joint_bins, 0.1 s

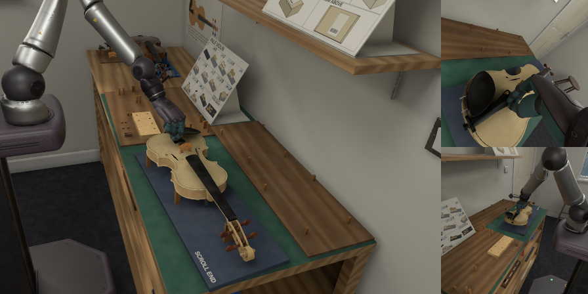R joints -42 41 -62 120 37 14 17, 487 -126 134, 1 2 -100, 57 -82 -1, 0, tips 16 41 124, 24 49 124, 6 53 125, -10 42 58, -21 41 53. Torso joints 708. Base. Camera 150 -1195 775, 37 77 -52, 92 -39 8

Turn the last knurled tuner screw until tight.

126 146 118 116 125 157 166 0 128 128 128 128 128 128 128 128 128 128 128 128 128 128 128 128 128 128 128
